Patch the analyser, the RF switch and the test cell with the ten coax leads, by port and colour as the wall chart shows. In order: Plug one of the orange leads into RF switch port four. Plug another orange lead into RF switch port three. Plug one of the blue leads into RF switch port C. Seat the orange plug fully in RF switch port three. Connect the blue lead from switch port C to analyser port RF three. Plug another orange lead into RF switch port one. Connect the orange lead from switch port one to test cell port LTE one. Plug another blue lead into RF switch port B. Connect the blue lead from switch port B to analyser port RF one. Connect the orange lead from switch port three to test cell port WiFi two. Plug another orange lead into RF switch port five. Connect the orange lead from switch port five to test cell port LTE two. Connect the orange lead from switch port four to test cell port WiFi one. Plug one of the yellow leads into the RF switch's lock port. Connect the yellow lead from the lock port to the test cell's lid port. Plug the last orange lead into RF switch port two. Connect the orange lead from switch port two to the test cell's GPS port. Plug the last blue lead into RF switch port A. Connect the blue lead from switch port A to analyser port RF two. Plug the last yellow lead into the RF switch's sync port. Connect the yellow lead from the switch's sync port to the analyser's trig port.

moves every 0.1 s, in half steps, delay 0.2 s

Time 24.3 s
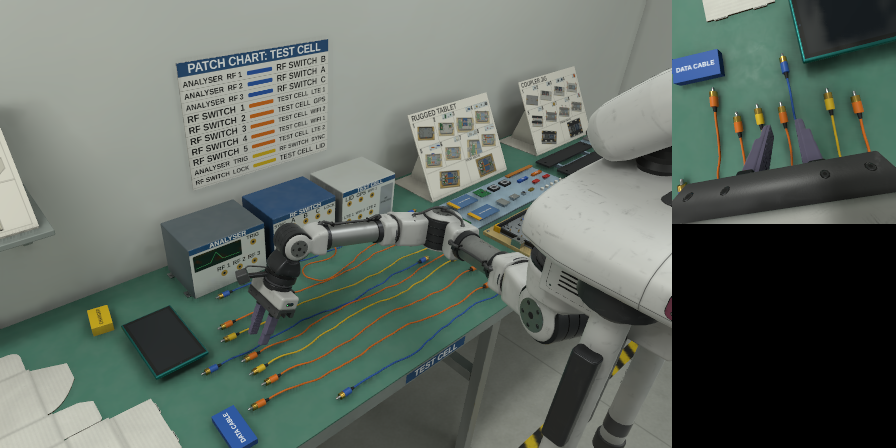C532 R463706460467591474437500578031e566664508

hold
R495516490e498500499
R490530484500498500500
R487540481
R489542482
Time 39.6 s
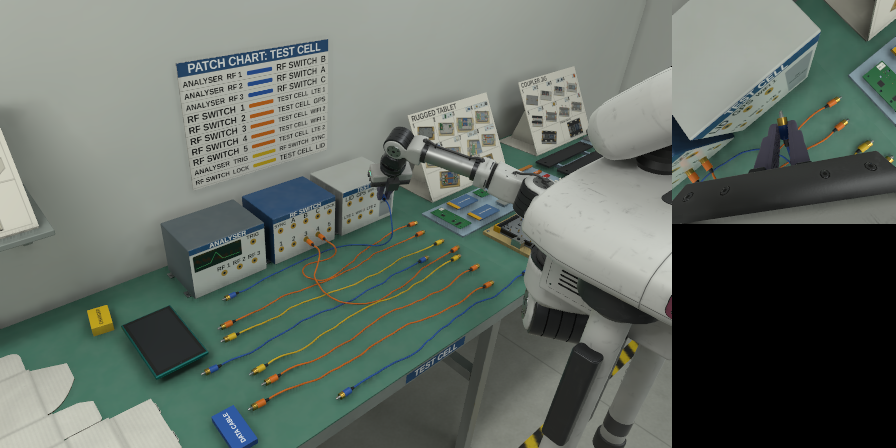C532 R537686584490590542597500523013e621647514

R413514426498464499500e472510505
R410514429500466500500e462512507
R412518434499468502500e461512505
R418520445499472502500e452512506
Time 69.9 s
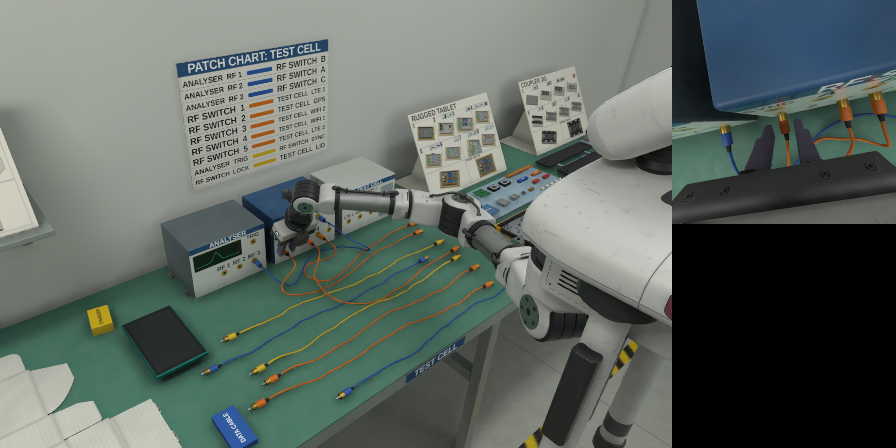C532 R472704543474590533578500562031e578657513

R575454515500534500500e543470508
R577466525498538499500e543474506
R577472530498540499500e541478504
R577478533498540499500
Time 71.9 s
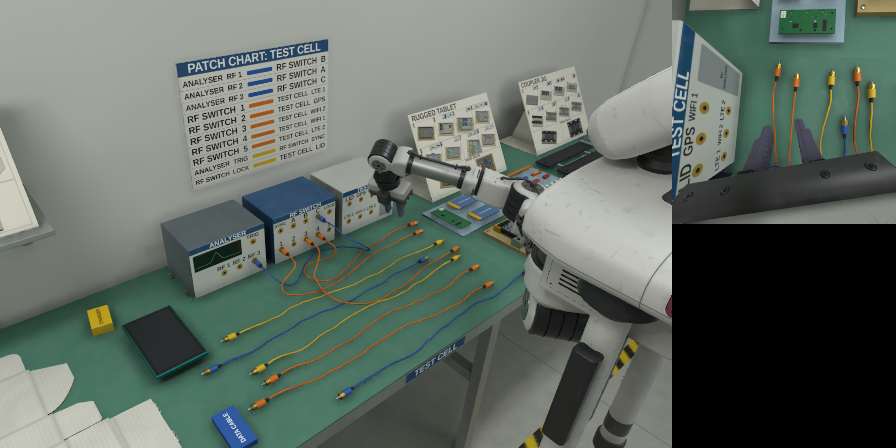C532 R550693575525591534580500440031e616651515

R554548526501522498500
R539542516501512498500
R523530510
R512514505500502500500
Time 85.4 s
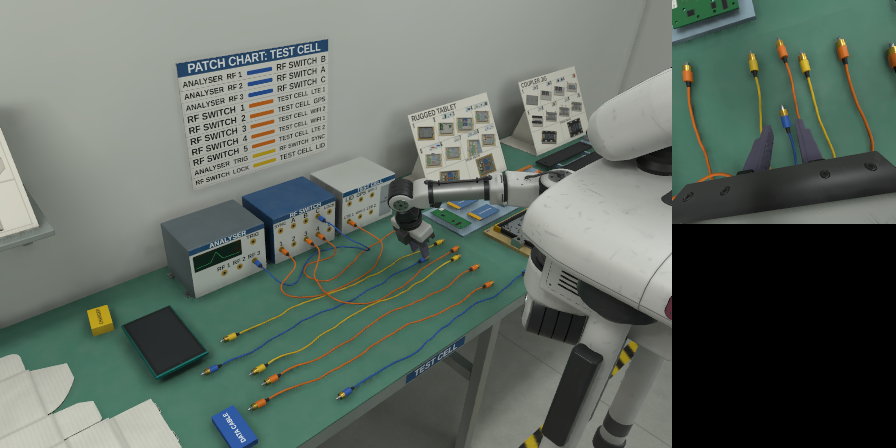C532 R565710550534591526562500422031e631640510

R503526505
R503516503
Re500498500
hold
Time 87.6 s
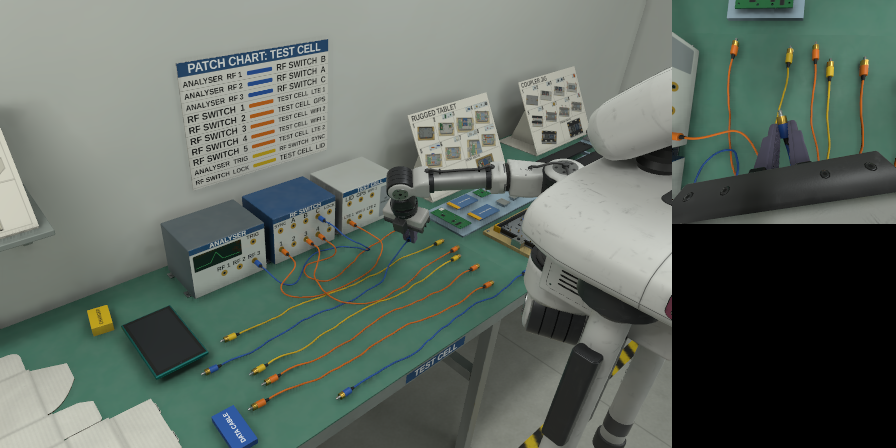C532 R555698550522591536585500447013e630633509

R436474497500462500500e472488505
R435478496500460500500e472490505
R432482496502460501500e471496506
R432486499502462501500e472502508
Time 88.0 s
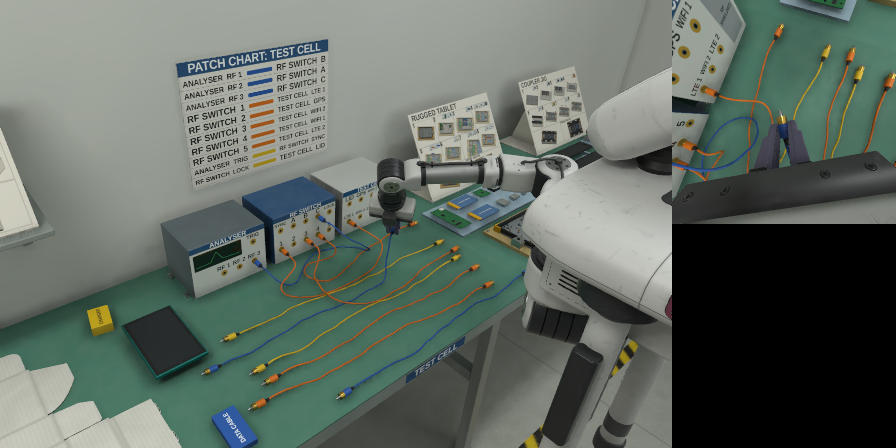C532 R542691549512591541596499473013e625631510

R432490499500460500500e467502508
R430492498500460500500
R431496500500462500500
R431498500500462500500
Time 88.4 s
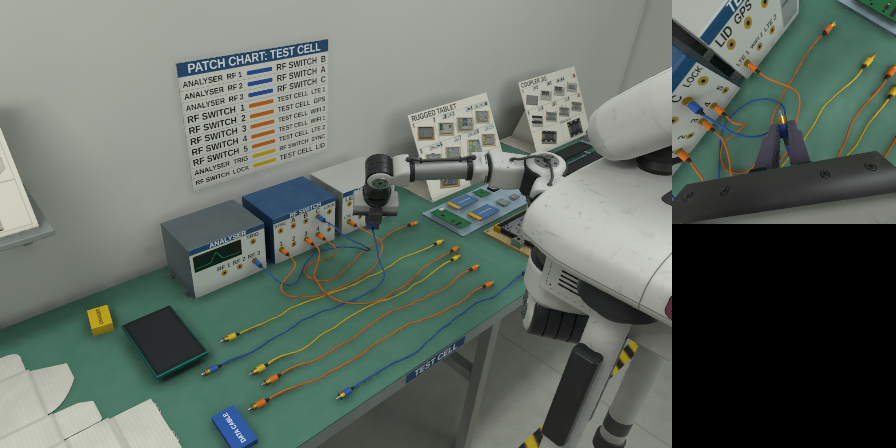C532 R528688548499591542600500502013e618631512

R431500500500460503500
R431502500500460503500
R431506503500460500500e464512505
R431508503500462500500
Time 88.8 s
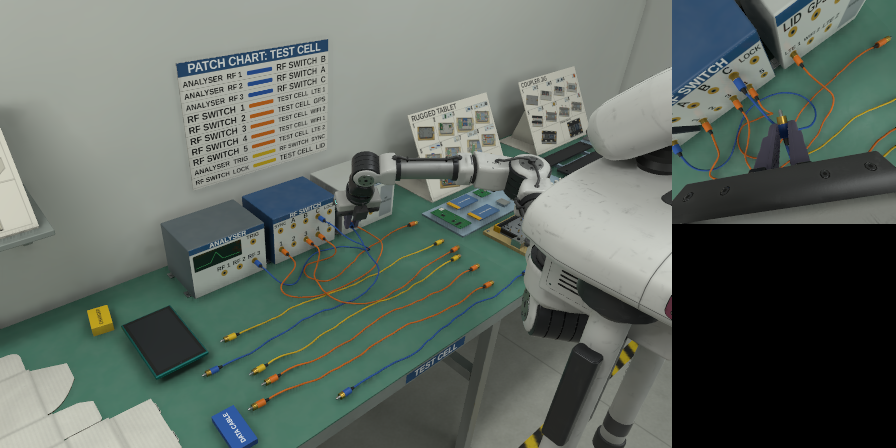C532 R513687548487591540595500531013e611634514

R432514505502466501500
R437520506502472501500
R452522509500482500500
R469520508500492500500
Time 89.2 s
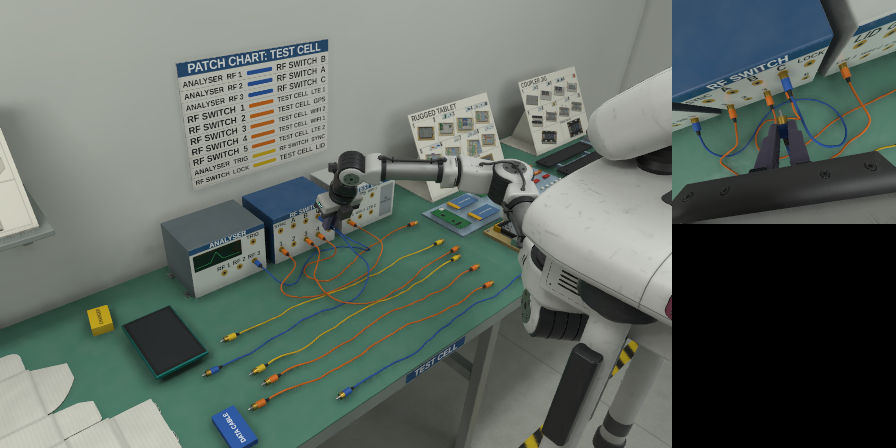C532 R498689549477591535583500555013e602638515

R485512505
hold
hold
hold
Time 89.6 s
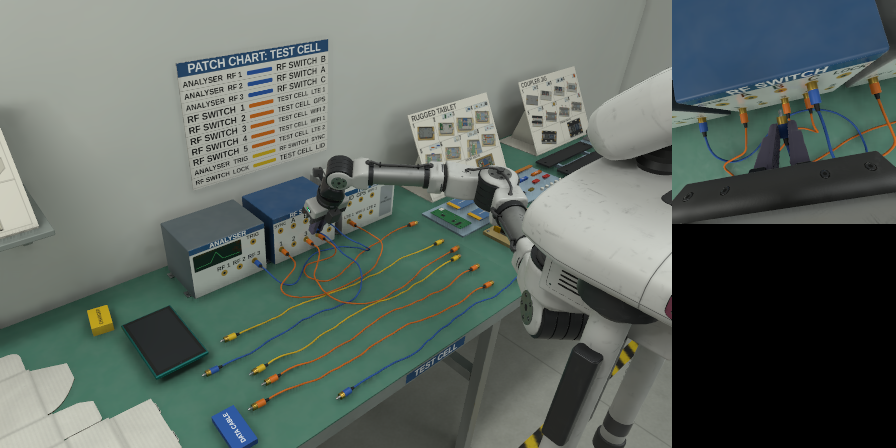C532 R491693550474591533578500562013e596641515

hold
hold
hold
R500500503
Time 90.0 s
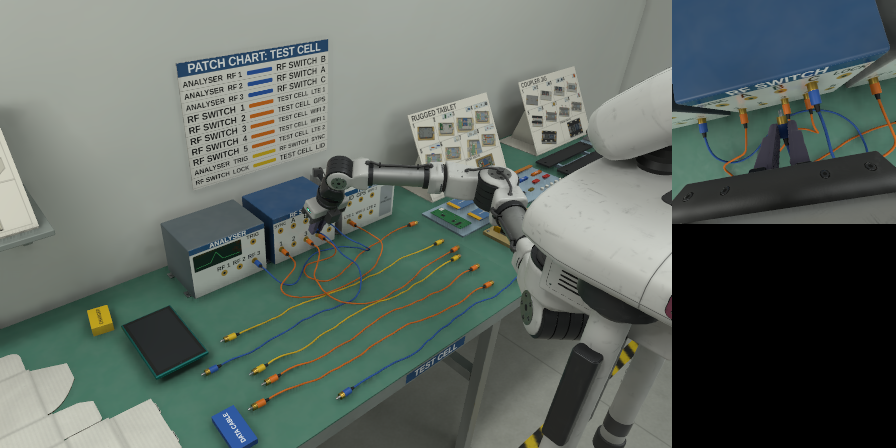C532 R491693550474591533578500562013e596641515

R497500513
R492498522
R489498525
R487500524e483500498
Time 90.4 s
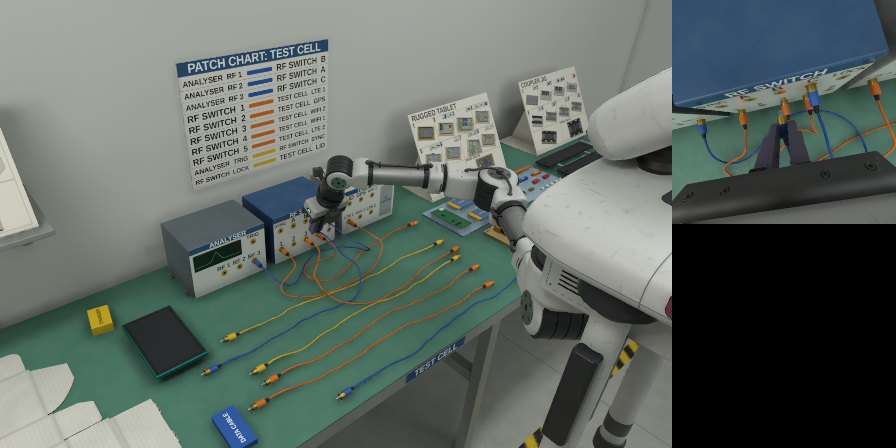C532 R491693551474591533578500562013e596641515

R487500521e480498499
R484500518e481498497
R486500519
R486500519
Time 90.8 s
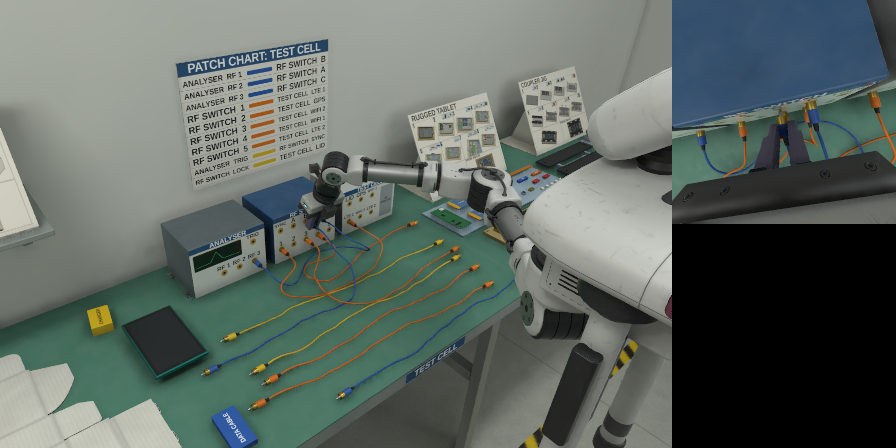C532 R488693556474591533578500562013e592642515

R487502518
hold
hold
hold
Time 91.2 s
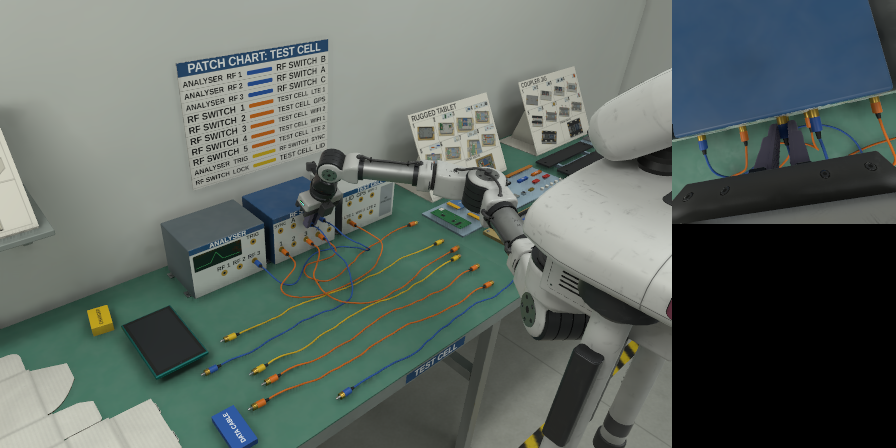C532 R487693558475591532578500562013e589642514

R496500505
R498500499
R500500497
hold
hold
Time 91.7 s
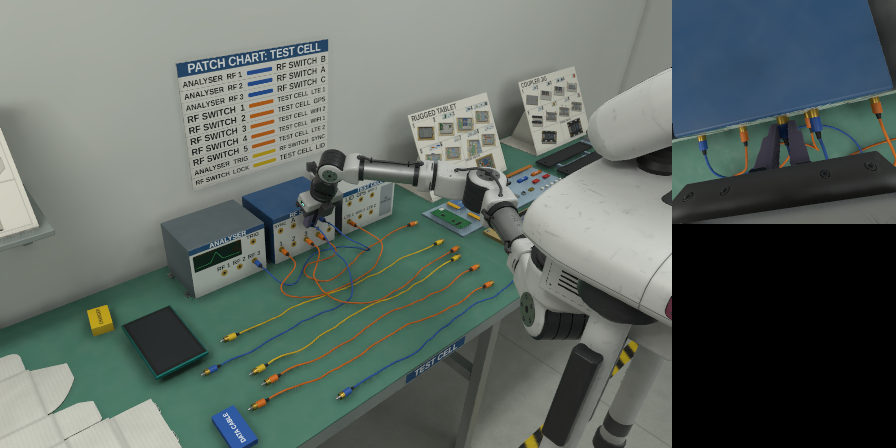C532 R487693558474591533578500562013e590642515

hold
hold
R500500497500498500515
hold
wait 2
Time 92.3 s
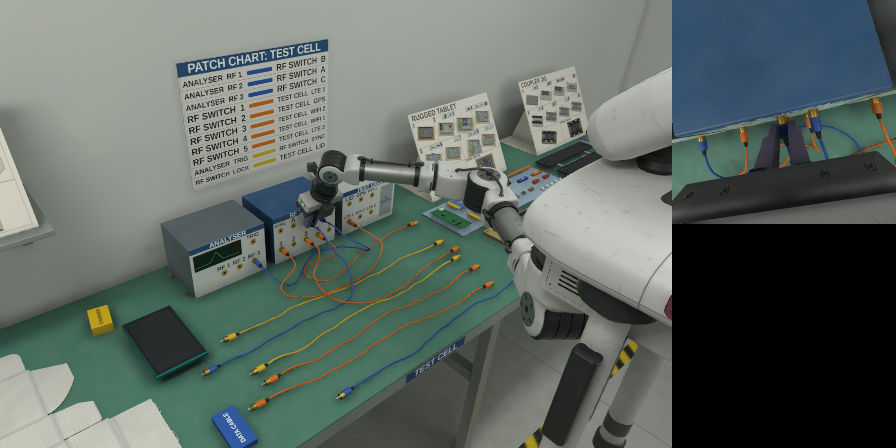C532 R487693558474590534578500562013e590642515

hold
hold
hold
hold
R507482492
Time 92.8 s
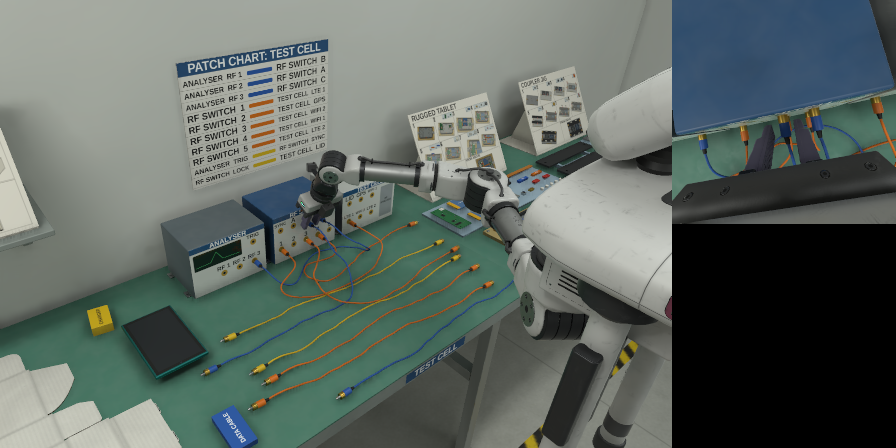C532 R487693557474591533578500563028e590642515

R511464481500500500503
R507448456500492500500
R498444432500482500500e520464496
R486452416500472500500
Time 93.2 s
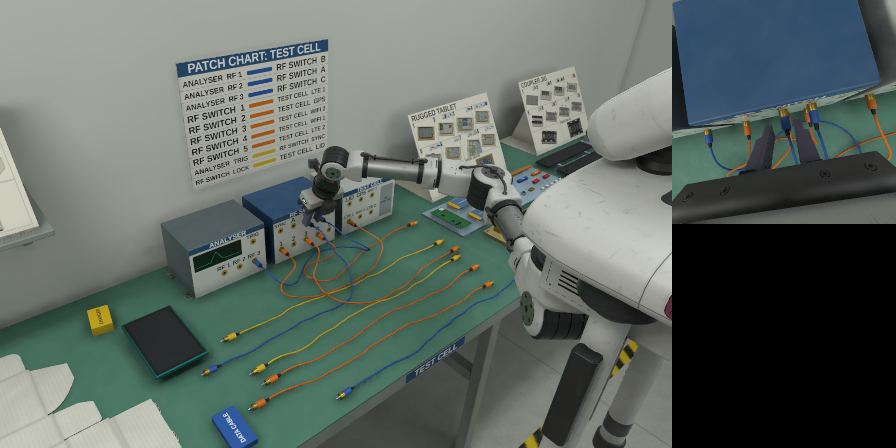C532 R488688554473590533578500563028e592640515

R477464414500466500500
R469480411498462499500
R463488412498462499500e483498498
R460494412498462499500e479498497
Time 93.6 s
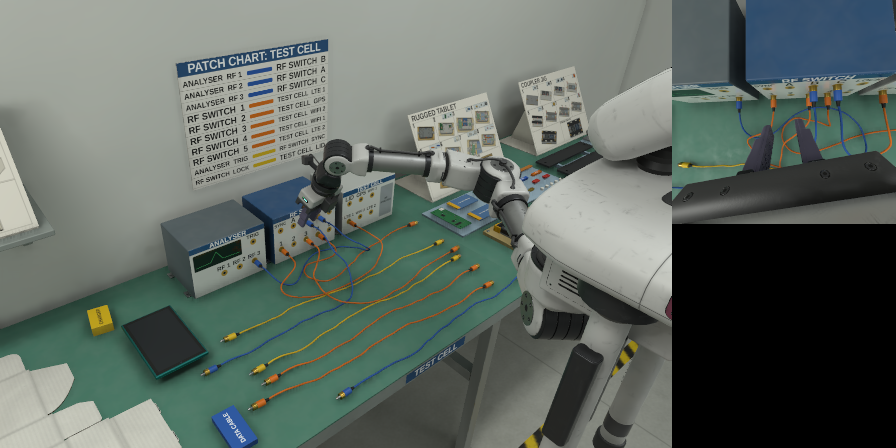C532 R485679537467590527563500578031e595635514

R460496412500460500500e476502497
R457502412500460500500e470510498
R456506414499462502500e467512498
R456510414499462502500e463514497
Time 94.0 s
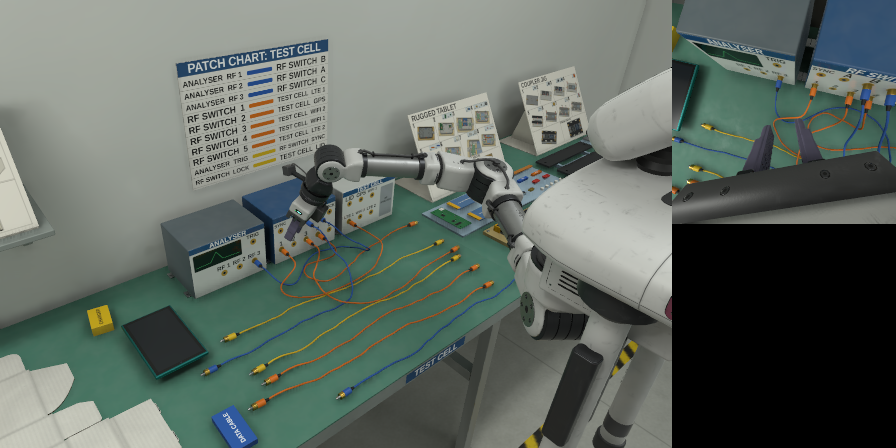C532 R477677518461591517538499593031e591635514

R457512415500462500500e457514494
R457514415500462500500e451516492
R457518415500460500500e453516490
R458522418500460500500
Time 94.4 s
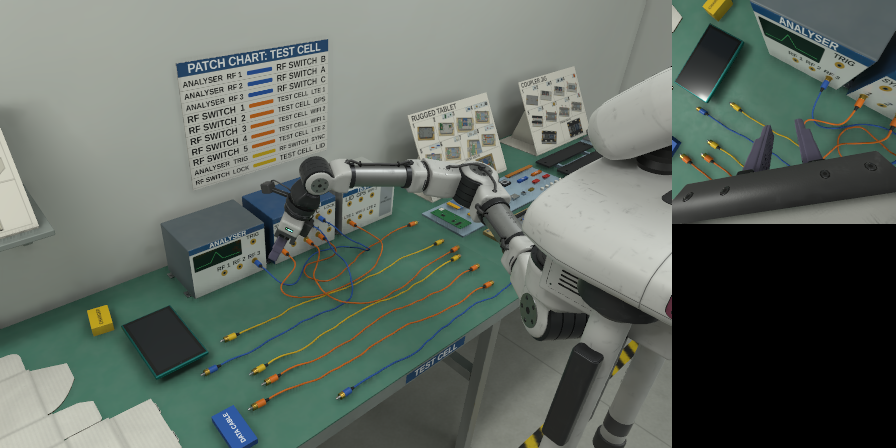C532 R468680500458591505511499599031e583638513

R456524419500462500500
R458528418500462500500
R458530418500462500500e445526481
R459536422499462502500e445522478
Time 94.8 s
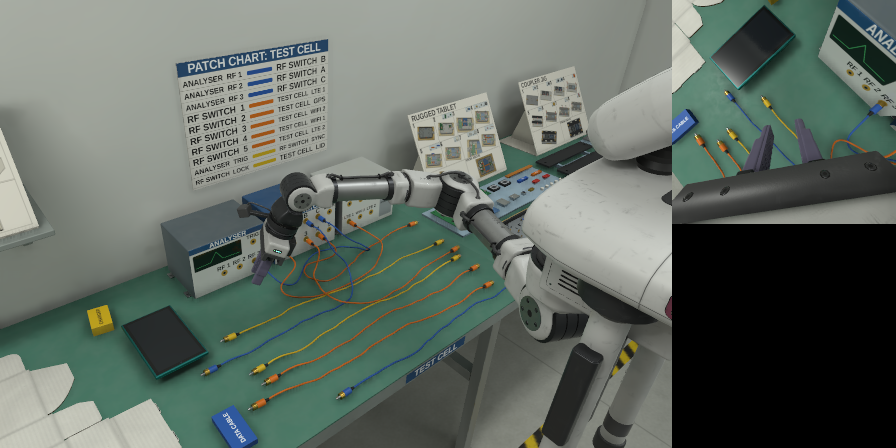C532 R459684482458591493482499598031e572642510

R461540423499462502500
R462546425500462500500
R464550426500462500500
R467554434500470500500
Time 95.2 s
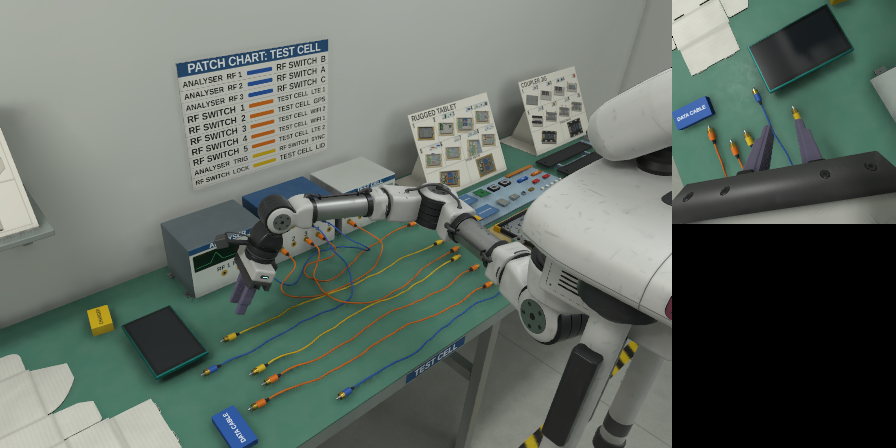C532 R450692466462591481455500590031e560648506

R472554444500480500500e460528473
R482544460500488500500e470518479
R490530475
R495516488
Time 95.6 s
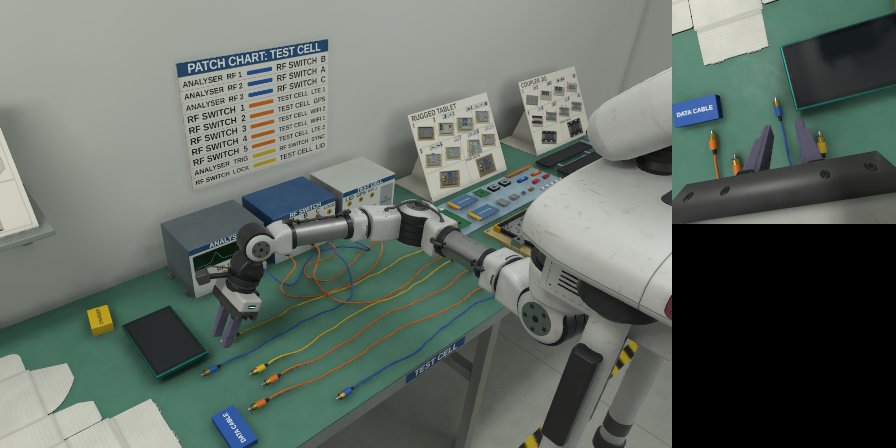C532 R444703453467591474439500579031e549655499

hold
hold
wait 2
R492514493
R485530487
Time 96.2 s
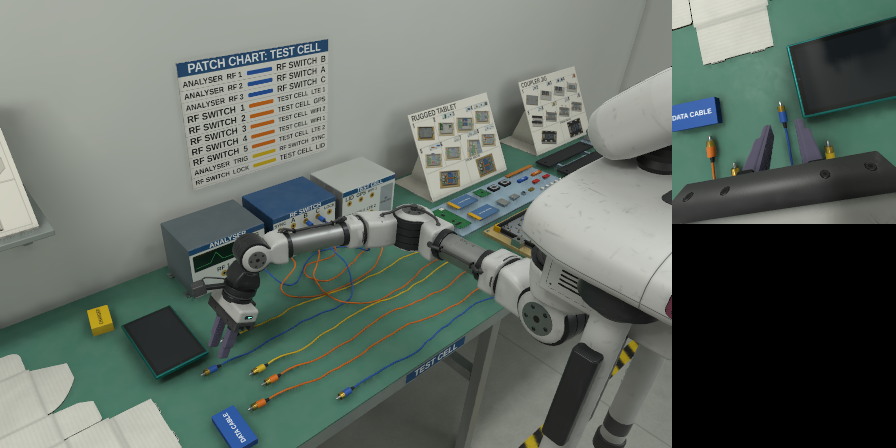C532 R443706450467591474438500578031e547657498

R482542484500502500500
R483542486
R488536489
R492528493e491508492
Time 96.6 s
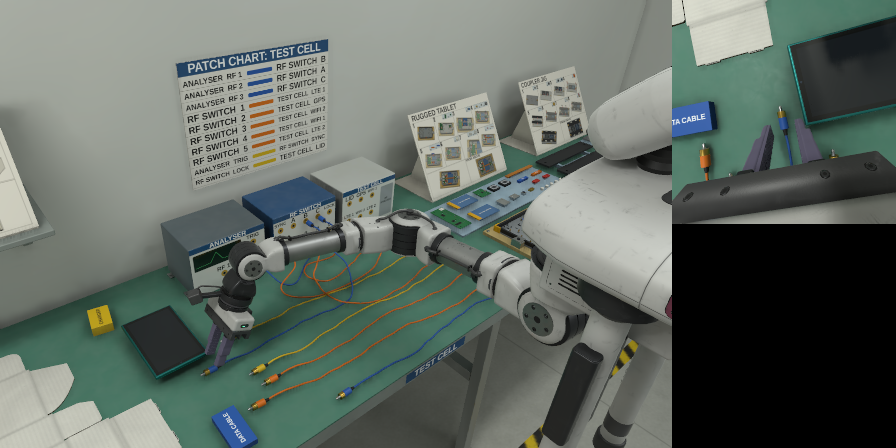C532 R440712448467591474438500579031e545660496

R497516497
hold
hold
R500502500500500500469
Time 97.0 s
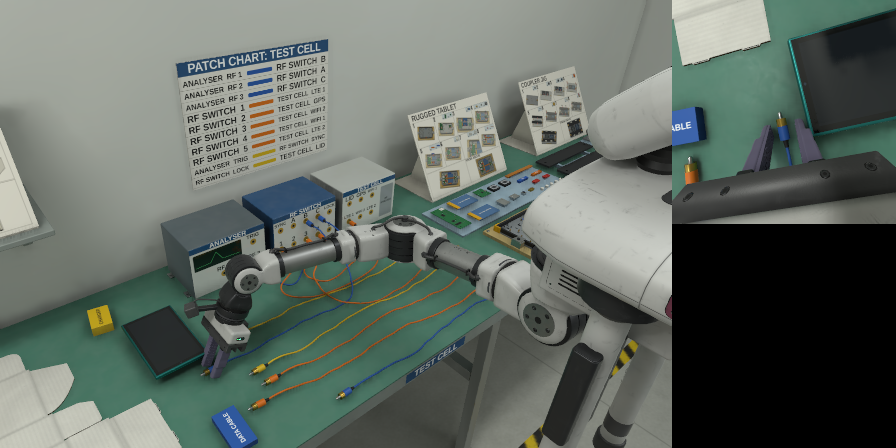C532 R438717447467591474439500579031e543662494

hold
hold
hold
hold
hold
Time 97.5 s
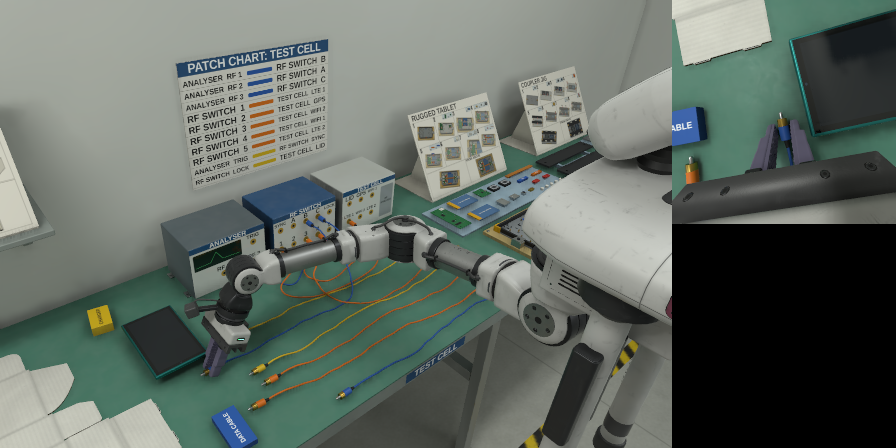C532 R439717446466591474438500579013e543662494

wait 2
R502482504
R505462510500504500500
R510444522500516500500
R512442532500528500500e524462521
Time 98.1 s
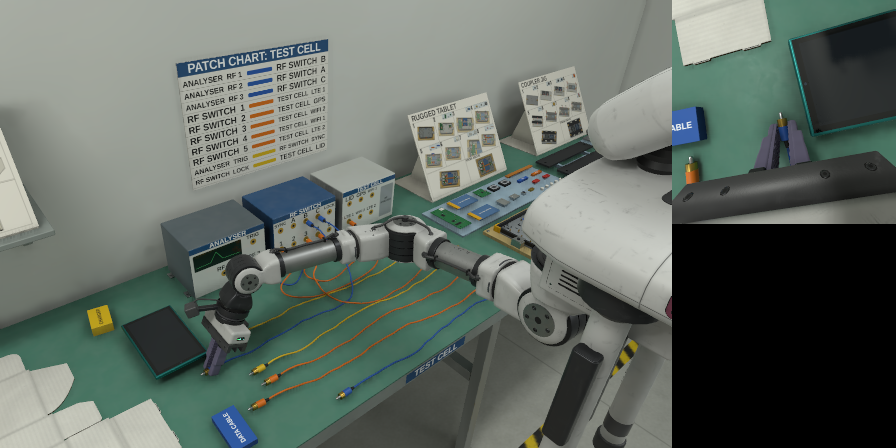C532 R439716447467591474439500579013e543662494

R511450542500536500500e524458521
R509460545500538500500e524464518
R508468549500538500500e519470514
R506472551498538499500
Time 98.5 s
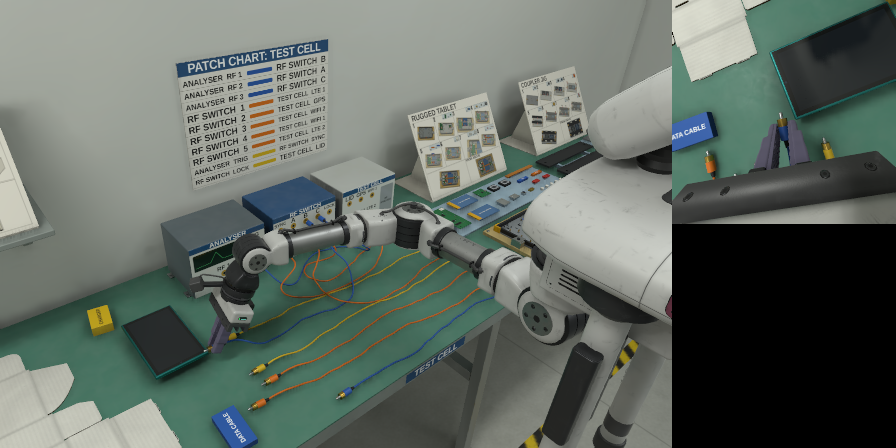C532 R441705453462591481454500589013e547654498

R506478553500540500500
R506480553500540500500
R507484556500538500500
R505486558500538500500e513476506
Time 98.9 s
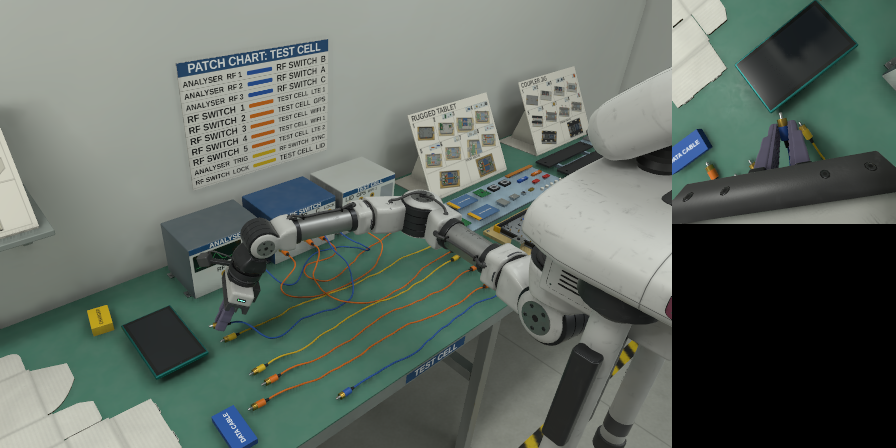C532 R442699464458591492481500598013e552649501

R505490558500540500500
R505494558501540498500
R502498558501538498500
R501500559500538500500
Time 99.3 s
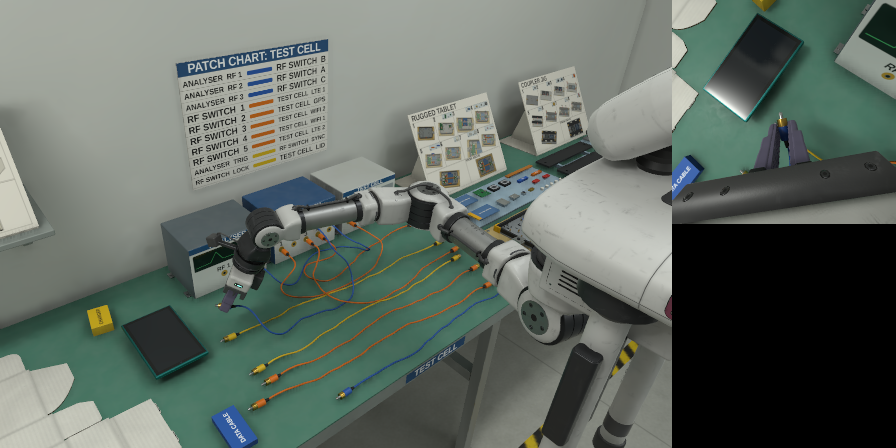C532 R443696476458591504509500600013e555645502

R500502558500540500500
R500506558500540500500e495492496
R499512555502538501500
R498514557502538501500
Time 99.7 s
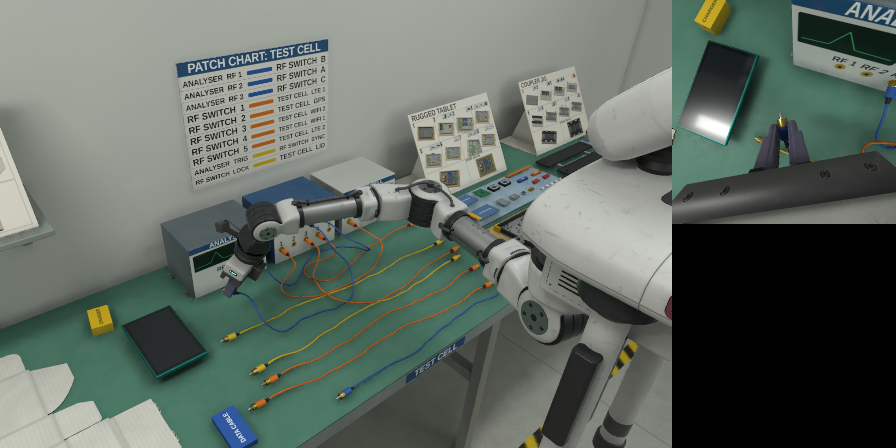C532 R444696488461591516537500593013e555644502

R495522554500538500500
R493526550501538498500
R490532545501536498500
R489536540500530500500e473510482
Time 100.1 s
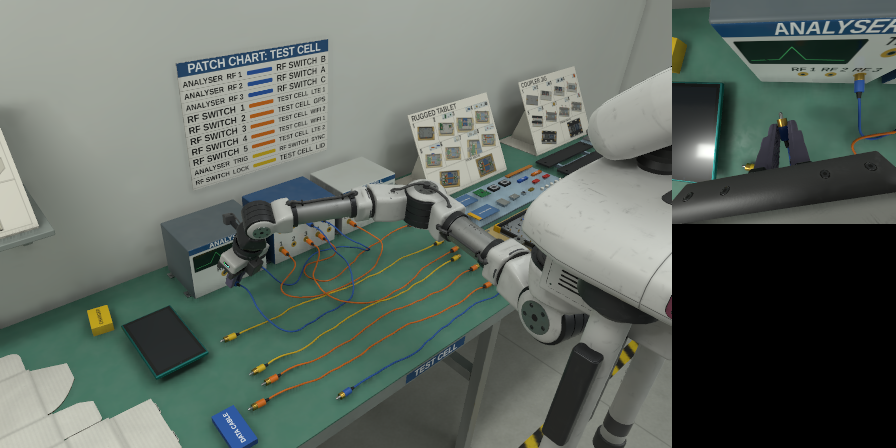C532 R443699500467591526562500579013e552644501

R489536530500518500500e482514487
R490526521502510501500e487514491
R494516510
hold
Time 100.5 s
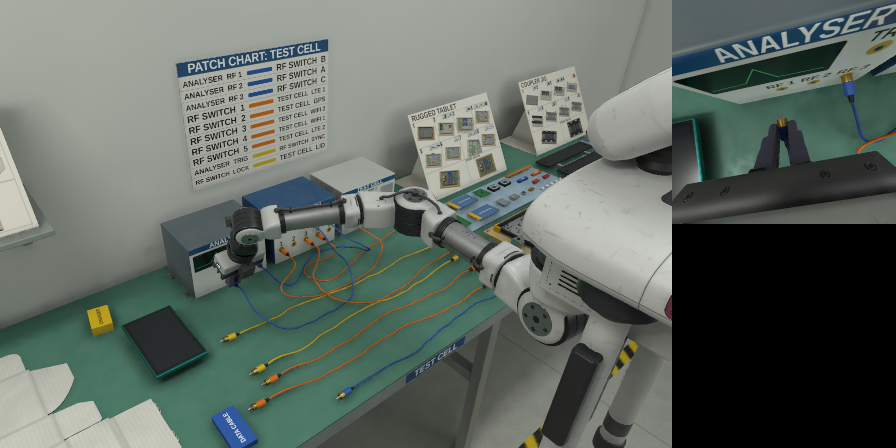C532 R441706508473591533577500564013e547647497

hold
hold
hold
R495498512
R492498525
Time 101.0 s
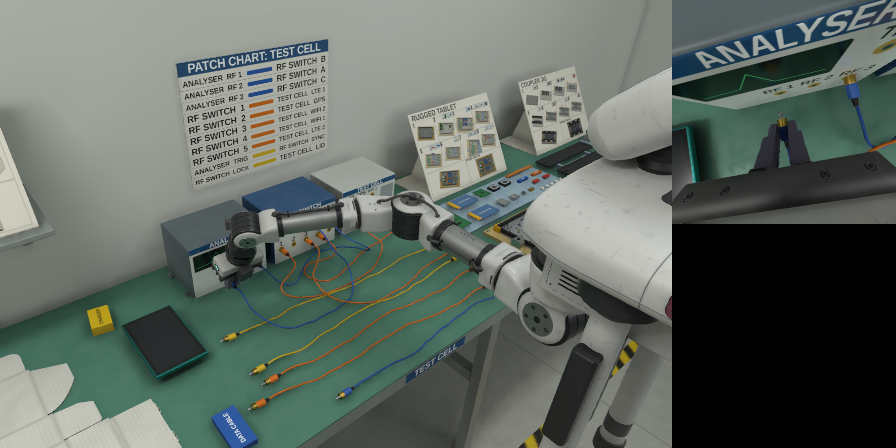C532 R440708510474590534578500562013e546649497

R489498528
R487498524
R484498521
R486500519
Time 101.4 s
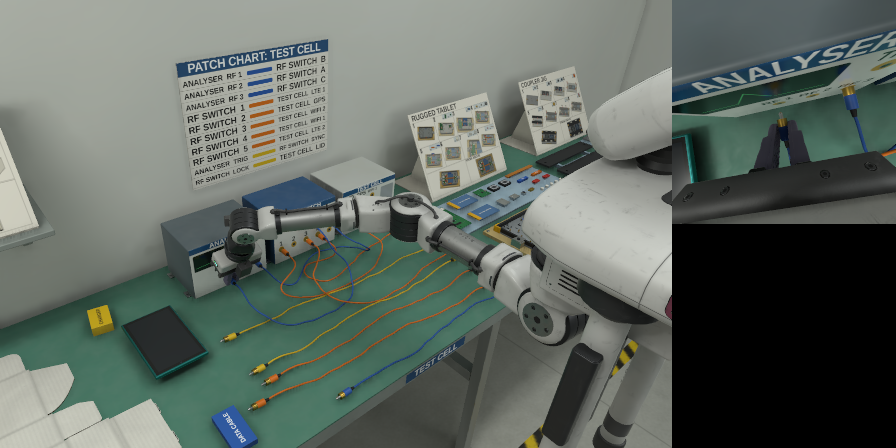C532 R439708514474591533578500562013e545649496

R486502519
R484502521
R487502518
hold
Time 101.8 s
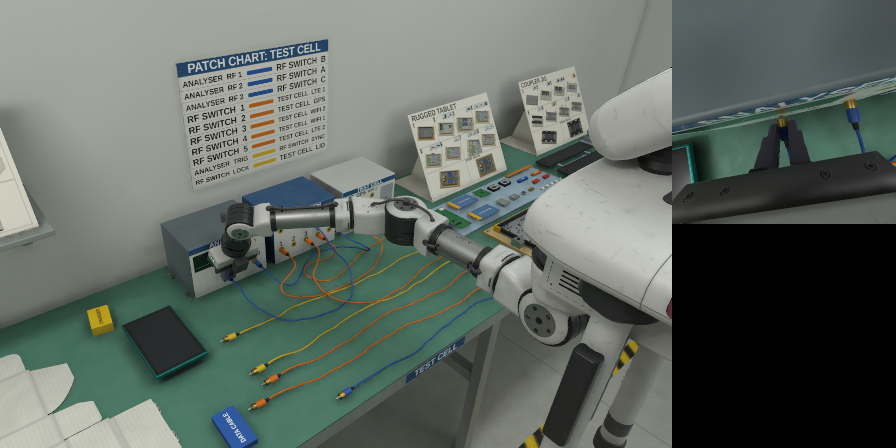C532 R436707517475591533578499562013e542650493

hold
R495502506
R498500499
R500500497
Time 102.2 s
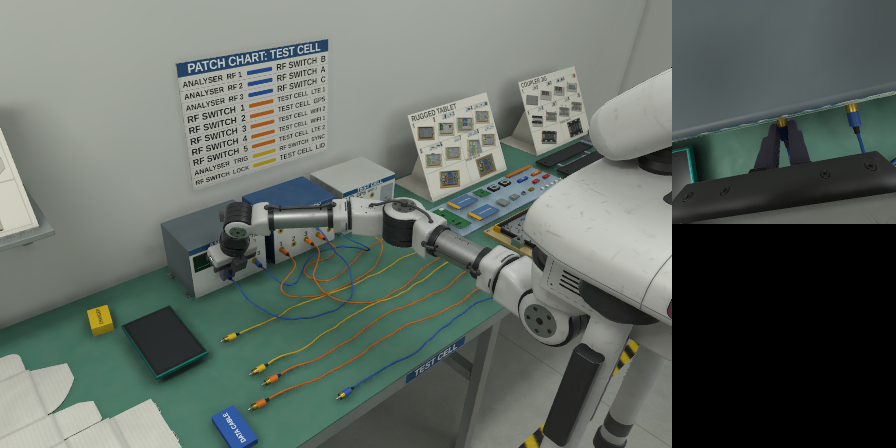C532 R436707517475591532578499562013e541651493

hold
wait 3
R501500498500500500515
hold
hold
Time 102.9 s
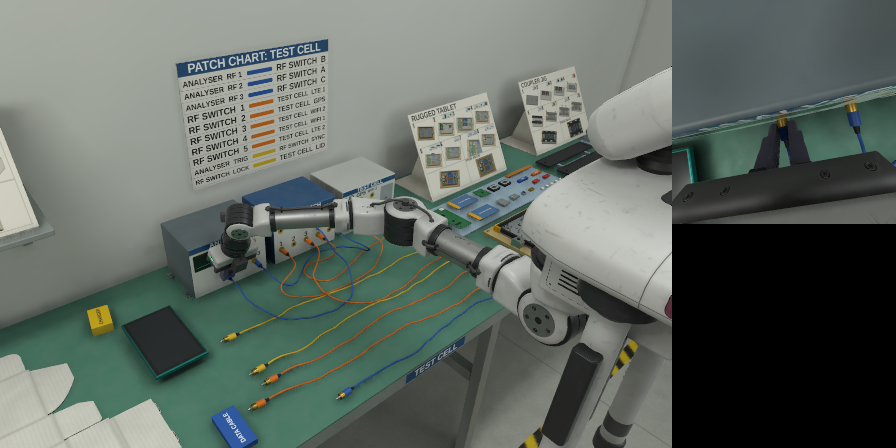C532 R436707517474590534578500562013e542651494

hold
hold
hold
hold
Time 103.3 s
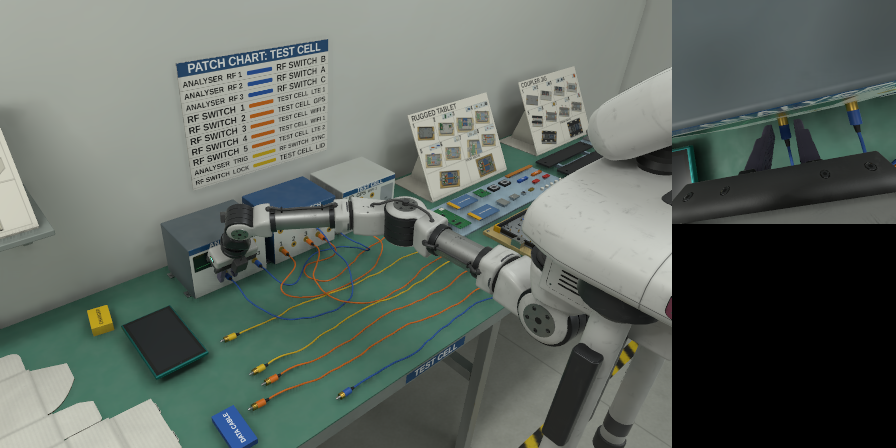C532 R436707517474590534578500562028e542651494

hold
R505484494e505486504
R516466488500500500503e518472513
R540452487500504500500e537462527
R566450494498508499500
R588456505498516499500
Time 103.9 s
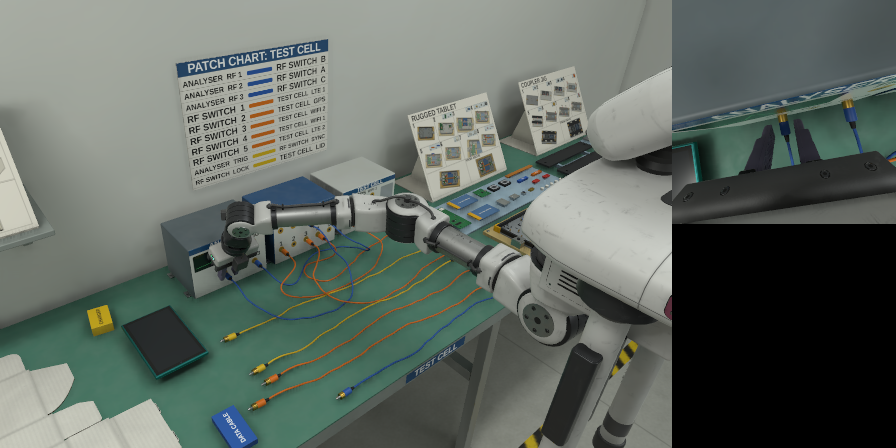C532 R437704516474590534578500562028e544648495

R600466516499524502500
R608476523500530500500e582470540
R611480528498532499500e584470534
R611486531498532499500e581474529
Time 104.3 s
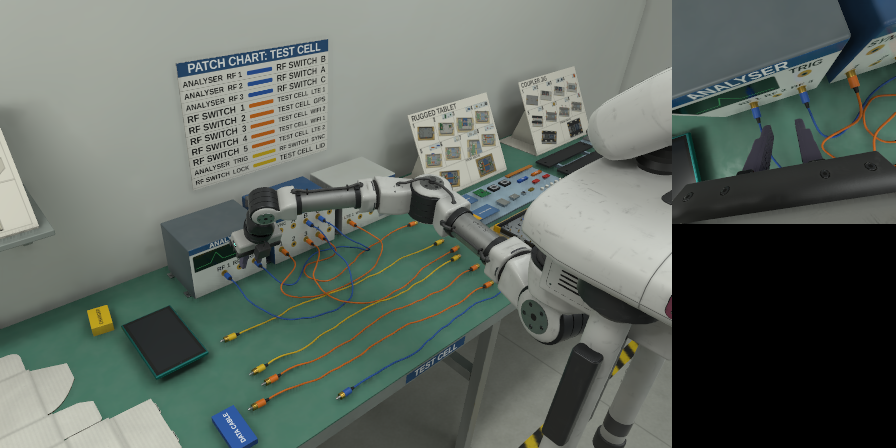C532 R454695516477590536584500553031e558641504

R610490532498532499500
R609494534498534499500
R609494534500534500500e579486516
R610496535500534500500e580484512
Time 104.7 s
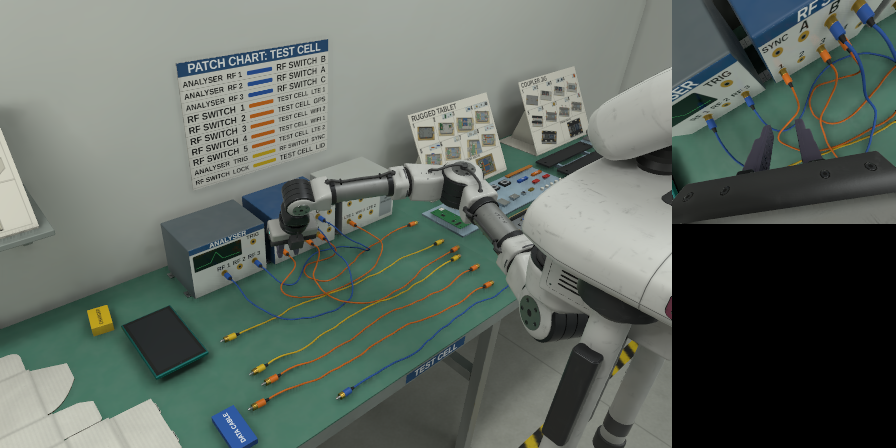C532 R477692522486590540594500533031e576636511

R610498535498532499500e580488509
R609502537498532499500e578490505
R607502538498534499500
R607504538500534500500
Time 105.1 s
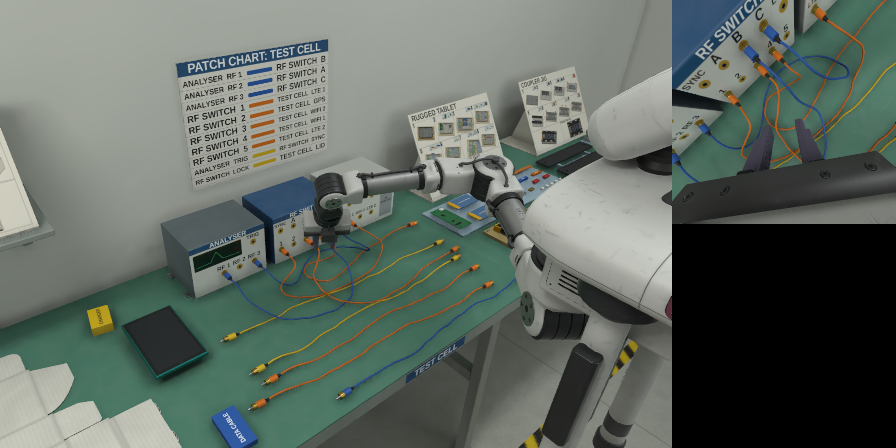C532 R500691530495591542600500510031e593633513

R607504535500532500500e579498495
R606506537500532500500e577496491
R606508537498532499500e571498488
R607510538500532497500e571500485
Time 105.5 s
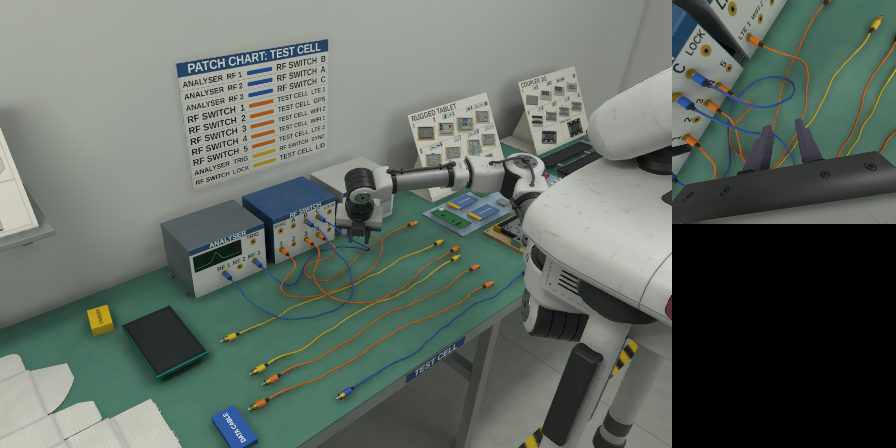C532 R523692538505591542599501486031e611632513

R607510538501532498500e568500483
R605512538500532500500e568500480
R603514537500532500500
R605518538498532499500
